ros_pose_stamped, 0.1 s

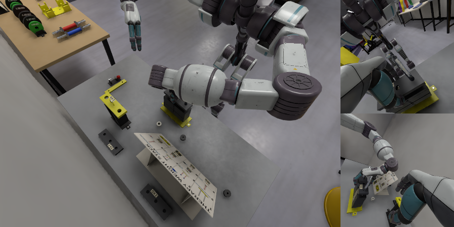R 603 -272 388, 20 24 -95, 59 75 31, 67, tips 21 14 153, 30 102 155, 6 102 155. L 576 -2 188, 0 -1 -100, 100 -2 0, 50, tips 21 -21 153, 29 -91 154, 6 -91 155. Base. Camera 985 303 881, -38 -33 -87, -70 72 3
right_pose: {position: {x: 0.6029, y: -0.2721, z: 0.3880}, orientation: {x: 0.324, y: 0.933, z: 0.149, w: 0.055}}
right_gripper: {position: 0.0668}
right_thumb: {thumb_x: 0.0214, thumb_y: 0.0144, thumb_z: 0.1530}
right_index: {index_x: 0.0302, index_y: 0.1015, index_z: 0.1548}
right_middle: {middle_x: 0.0060, middle_y: 0.1016, middle_z: 0.1546}
left_pose: {position: {x: 0.5764, y: -0.0017, z: 0.1876}, orientation: {x: 0.713, y: 0.701, z: -0.003, w: 0.006}}
left_gripper: {position: 0.0496}
left_thumb: {thumb_x: 0.0212, thumb_y: -0.0208, thumb_z: 0.1533}
left_index: {index_x: 0.0294, index_y: -0.0906, index_z: 0.1545}
left_middle: {middle_x: 0.0060, middle_y: -0.0911, middle_z: 0.1545}
base: {forward: 0.0000, left: 0.0000, turn_left: 0.000}

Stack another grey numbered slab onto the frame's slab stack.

right_pose: {position: {x: 0.6018, y: -0.2718, z: 0.3899}, orientation: {x: 0.323, y: 0.933, z: 0.149, w: 0.056}}
right_gripper: {position: 0.0667}
right_thumb: {thumb_x: 0.0214, thumb_y: 0.0140, thumb_z: 0.1532}
right_index: {index_x: 0.0302, index_y: 0.1024, index_z: 0.1541}
right_middle: {middle_x: 0.0060, middle_y: 0.1018, middle_z: 0.1550}
left_pose: {position: {x: 0.5751, y: -0.0014, z: 0.1726}, orientation: {x: 0.713, y: 0.701, z: -0.002, w: 0.008}}
left_gripper: {position: 0.0348}
left_thumb: {thumb_x: 0.0233, thumb_y: -0.0589, thumb_z: 0.1433}
left_index: {index_x: 0.0299, index_y: -0.0681, index_z: 0.1488}
left_middle: {middle_x: 0.0066, middle_y: -0.0789, middle_z: 0.1510}
base: {forward: 0.0001, left: 0.0000, turn_left: 0.000}
